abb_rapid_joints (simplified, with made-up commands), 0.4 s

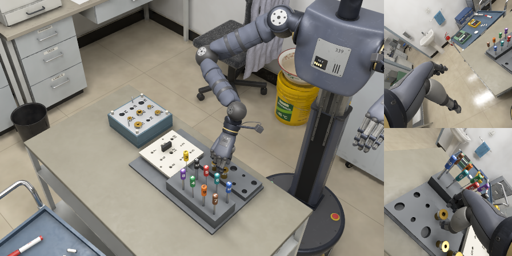R joints 41 49 -71 112 22 -64 62, 498 -174 944, 0 0 -100, 99 13 0, 24, tips 16 19 124, 15 74 125, 7 44 74, -10 40 66, -21 39 59. L joints 109 68 -75 122 88 -87 44, 458 256 1341, 0 0 -100, -98 19 0, 96, tips 15 12 123, 21 -106 124, 4 -106 125, -13 -107 122, -28 -104 102. Torso joints 852. Base. Camera 1413 362 2143, -58 -44 -69, -60 80 0
T_ROB_R: MoveAbsJ [41.5,48.6,-70.7,112.2,22.4,-63.7,62.0], v10, fine, tool0;
T_ROB_R: g_MoveTo 24.5;
T_ROB_R: Set_thumb [15.5,19.5,124.2];
T_ROB_R: Set_index [15.2,74.4,125.4];
T_ROB_R: Set_middle [6.5,43.5,74.2];
T_ROB_R: Set_ring [-10.1,40.4,65.8];
T_ROB_R: Set_little [-21.1,39.2,59.2];
T_ROB_L: MoveAbsJ [109.2,68.1,-74.6,121.5,88.4,-87.4,43.6], v10, fine, tool0;
T_ROB_L: g_MoveTo 96.0;
T_ROB_L: Set_thumb [15.1,12.0,123.1];
T_ROB_L: Set_index [21.1,-105.7,124.2];
T_ROB_L: Set_middle [4.0,-106.2,125.3];
T_ROB_L: Set_ring [-12.6,-106.9,121.5];
T_ROB_L: Set_little [-28.1,-104.4,102.2];
Set_torso [851.7];
Set_base [0.0,0.0,0.0];

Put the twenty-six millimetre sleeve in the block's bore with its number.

T_ROB_R: MoveAbsJ [40.6,48.1,-70.9,110.9,21.4,-62.5,62.1], v20, fine, tool0;
T_ROB_R: g_MoveTo 24.2;
T_ROB_R: Set_thumb [15.7,19.0,124.1];
T_ROB_R: Set_index [15.1,73.8,124.7];
T_ROB_R: Set_middle [6.5,43.7,73.7];
T_ROB_R: Set_ring [-10.2,40.2,65.5];
T_ROB_R: Set_little [-21.0,38.8,58.3];
